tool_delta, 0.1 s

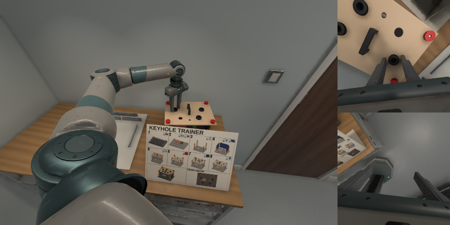R 462 218 21, 0 100 0, 68 0 -74, 128. L 40 533 650, 0 100 0, -77 0 -64, 44. Base. Head 47 41. Camera 720, 0 66 75, 100 0 0

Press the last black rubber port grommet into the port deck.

R500500500500500500500 L499500495 B500500500
